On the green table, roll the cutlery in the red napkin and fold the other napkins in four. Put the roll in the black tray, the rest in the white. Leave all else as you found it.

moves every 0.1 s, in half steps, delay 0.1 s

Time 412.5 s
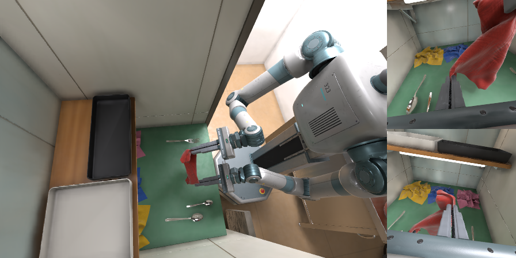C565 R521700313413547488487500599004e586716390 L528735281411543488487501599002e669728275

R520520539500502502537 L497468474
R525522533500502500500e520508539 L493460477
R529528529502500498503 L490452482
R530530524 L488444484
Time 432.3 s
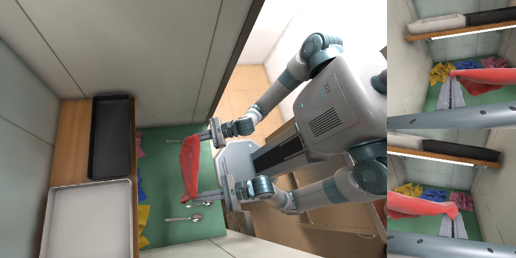C565 R513703325411543489488500599002e618727381 L521700263411544489487500599002e642728260

R501498516 L504498489
R501498516 L504498489
R499498516 L504498489
R499498516 L504498489
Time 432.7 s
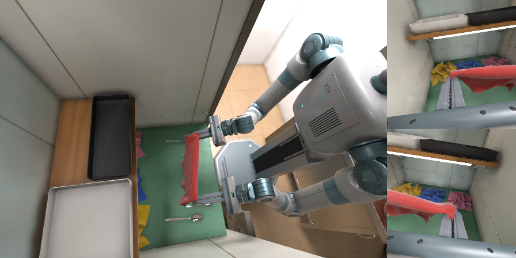C565 R512703328411543489488500599002e618727383 L521700260411544489487500599002e643727258

R499498515 L504498489
R501498514 L504498489
R501498516 L504498489
R499498516 L504498489
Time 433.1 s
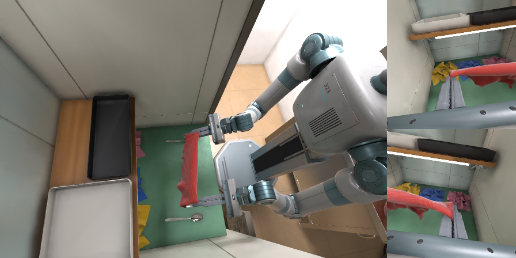C565 R512703330411543489488500599002e618727384 L521700258411544489488500599002e644727256

R500498518 L503498487
R500498518 L503498487
R502498500 L501498504
hold
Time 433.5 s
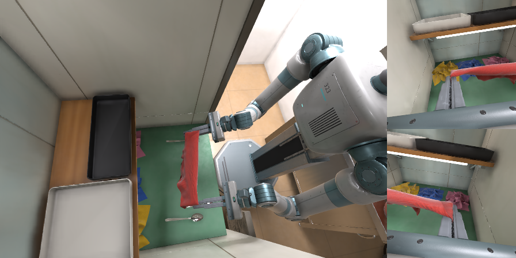C565 R512702332411543489488500599002e618727386 L522700257411544490488500599002e644727253

hold
hold
hold
hold
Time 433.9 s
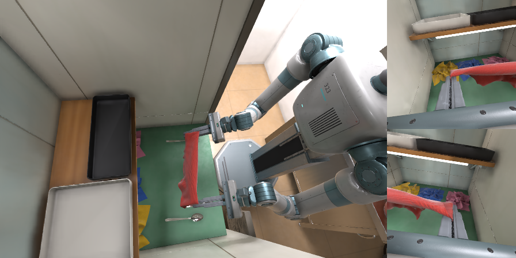C565 R512702331411543489488500599002e618727385 L522700258411544489488500599002e644727255

hold
hold
hold
hold
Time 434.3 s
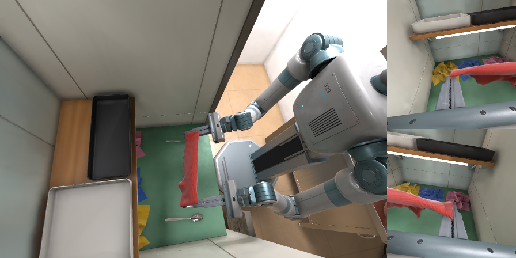C565 R512702331411543489488500599002e618727385 L522700258411544489488500599002e644727255

hold
hold
hold
hold
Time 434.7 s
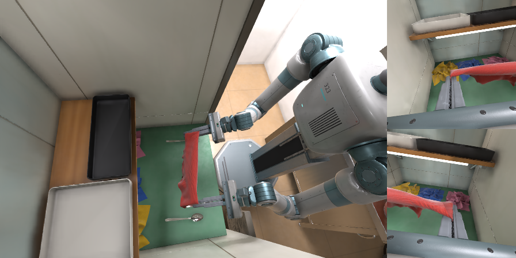C565 R512702331411543489488500599002e618727385 L522700258411544489488500599002e644727255

hold
hold
R502498502 L500498500
R501490496 L497506507
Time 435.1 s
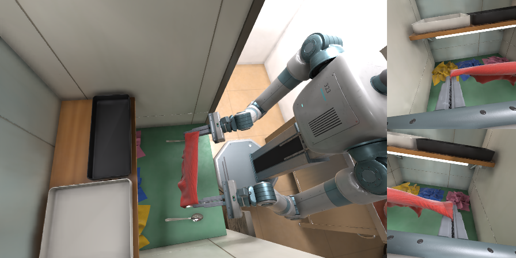C565 R512702331411543489488500599002e618727385 L522700258411544489488500599002e644727255

R501480485 L497516515
R502474479498500502500 L497524523
R501470477 L497526525
R503470477 L498526527
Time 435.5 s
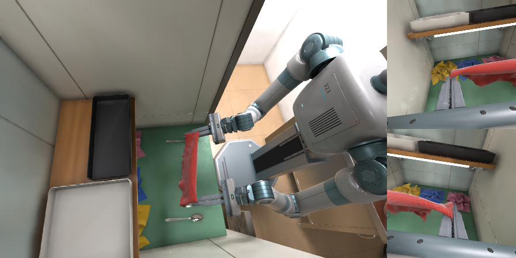C565 R512700329410543489488500599002e617727382 L521703260411544489488500599002e645728257

R501470477498500502500 L500526527
R503470475499500504500 L500528527
R501470475 L500528527
R499468476501500504500 L502534528500500498500
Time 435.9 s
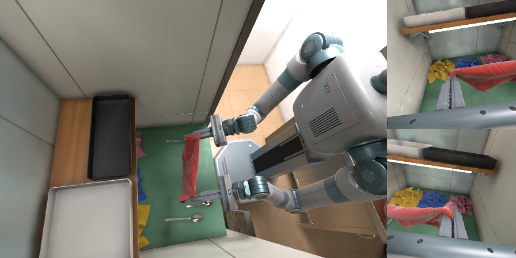C565 R512695325410542489488501599002e615725377 L520708264411544489487500599002e648728262

R497466474499500504500e477490476 L504538530499500496500
R497466474499500506500e463488489 L506538527501500496500
R496464472499500506500e451486500 L505538523501500496520
R497464474499500506500e452484496 L508532519
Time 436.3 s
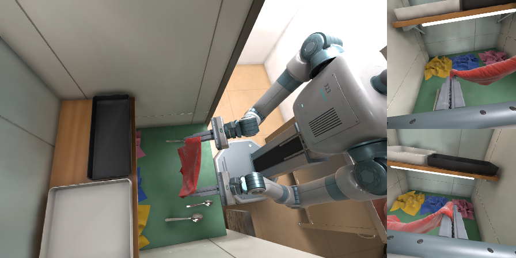C565 R511689319409539488488501599002e611724372 L520715269412545488487500599002e651729267

R495464475e452484496 L511526514500500498537
R497466474499500504500e460484492 L516518509
R497466476499500506500e458484495 L522512506
R498470480e466486493 L528510504500502500500
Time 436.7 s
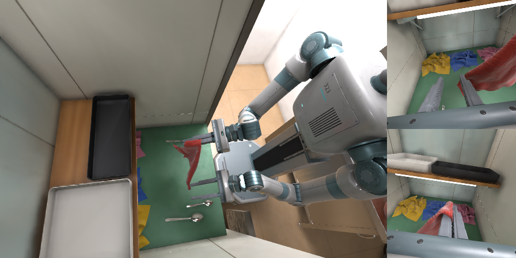C565 R510683315407536489488500599002e603721371 L522720271412547489487500599044e655729269

R499474486 L533508503500506502500
R500474490498500502500 L537506502500508502500
R500478492 L541506502498506502503
R501478494498500502500e481490496 L542506503498506502500
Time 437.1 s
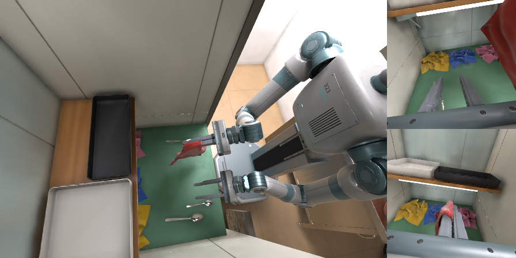C565 R509678311407534488488500599002e598719369 L527722272412546491490500599044e662729267

R501478494500500502500e472488502 L542506505498506502500
R499478494501500504500e474488501 L542506505500508502500
R499480494 L542506505500506502500
R501480494498500502500 L542506503500506502500
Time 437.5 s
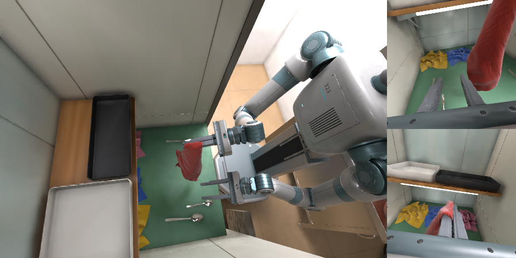C565 R509675310406532488488500599002e594717369 L535723272411545494494500600047e671727263

R503480493 L542506505500506502500
R502484498 L529502504
hold
hold
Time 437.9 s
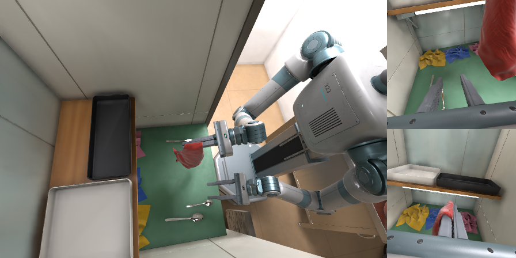C565 R509672308406531488488501599002e593715367 L542725273410544498497500600047e680725260

hold
hold
hold
L502498502
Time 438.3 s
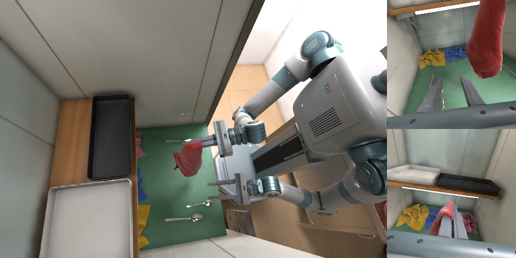C565 R508671308406531488488501599002e592715367 L542725273410544498497500600047e680725260

R504498501
L502500502
hold
hold
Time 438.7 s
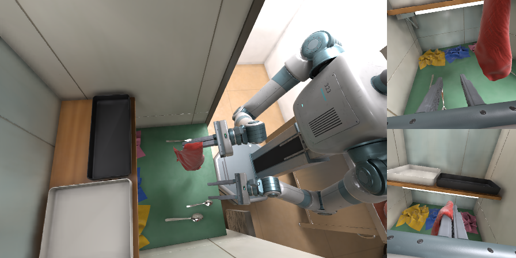C565 R509671308406531488488501599002e593715366 L542725273410544498497500600047e681725260

R503498504 L502498502
hold
hold
hold
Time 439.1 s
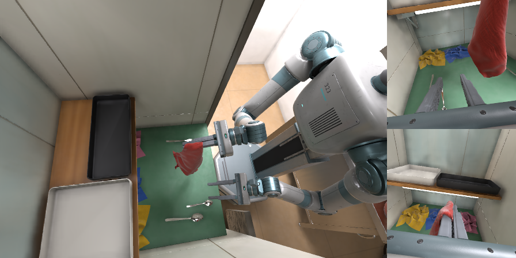C565 R509671308406531488488501599002e593715367 L542725273410544498497500600047e681724260

hold
R502498502
hold
hold
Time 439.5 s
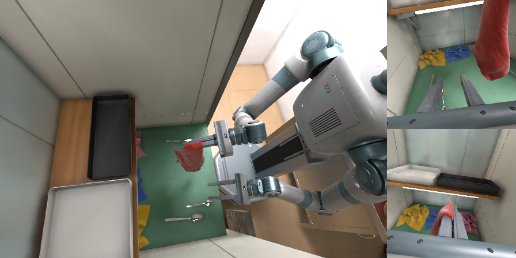C565 R509671308406531488488501599002e593715367 L542725273410544498497500600047e681724260

hold
hold
hold
hold
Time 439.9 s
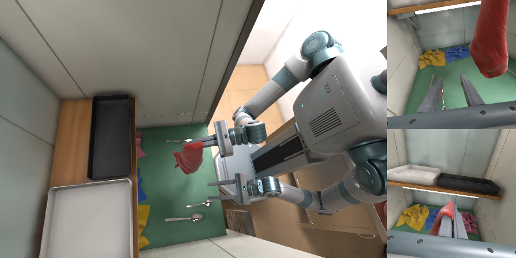C565 R509671308406531488488501599002e593715366 L542725273410544498497500600047e681724260

hold
hold
hold
L502498502
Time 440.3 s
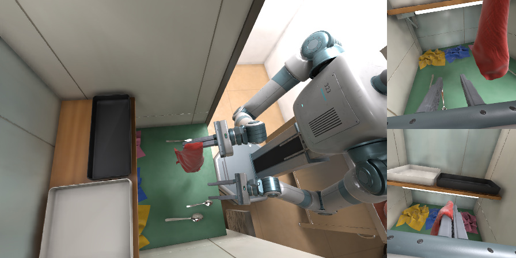C565 R509671308406531488488501599002e593715366 L542725273410544498497500600047e681724260

hold
hold
hold
hold
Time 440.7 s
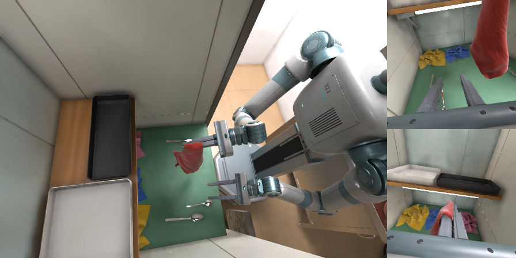C565 R509671308406531488488501599002e593715366 L542725273410544498497500600047e681724260

hold
hold
hold
hold
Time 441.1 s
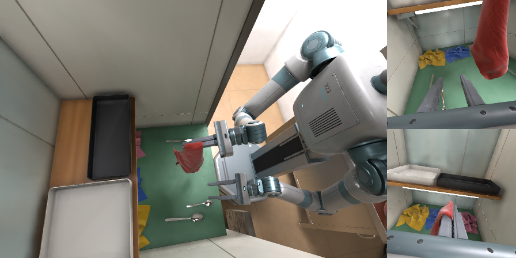C565 R509671308406531488488501599002e593715366 L542725273410544498497500600047e681724260

R501500506
R497512517 L503500495500500498500
R494524530502500498500 L506500491499500496500
R490534539 L509500486501500494500
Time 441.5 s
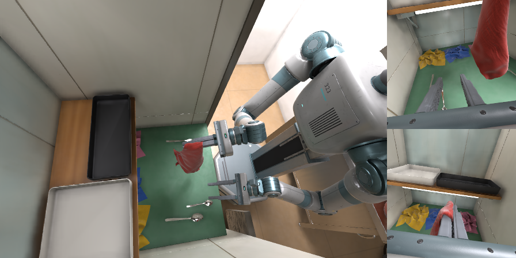C565 R509672309406531488488501599002e593716367 L542725272410544498497500600047e681724259

R488536541501500496500 L509502486500500492500
R488536541 L509502486500500492500
R488536541499502496500e505512544 L509502486500498492500
R488538539501502496500 L511502485500498492500
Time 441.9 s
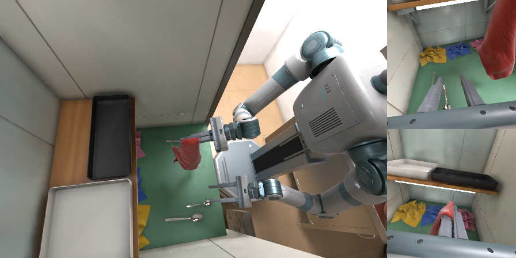C565 R506679315407533488487500599002e595718375 L543726269412548498497500600047e680724256

R489536537 L511502485
R491538533501500496500 L509502486499500494500
R492538528501500496500 L509504486500500492500
R496540519501498494500 L509502484500500492500
